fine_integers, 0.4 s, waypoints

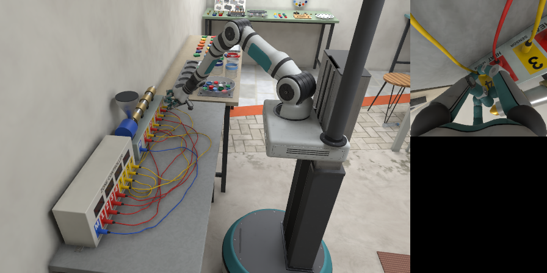R 668 -409 45, 70 -1 -72, 72 -1 70, 37, tips 0 28 100, 9 -3 147, 15 20 106, -17 21 107, -9 -2 146. Base. Camera 290 1095 872, 9 -82 -56, -99 -11 0
66788,-40943,4549,17818,17544,7163,3748,0,2818,10014,946,-330,14661,1535,2044,10613,-1672,2054,10698,-903,-151,14583,0,0,0

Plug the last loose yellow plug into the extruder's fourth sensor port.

66286,-40894,4632,17678,17507,7256,3773,0,2782,10016,-179,736,13870,1523,2039,10599,-1628,2154,10786,650,-469,13915,23,-3,4
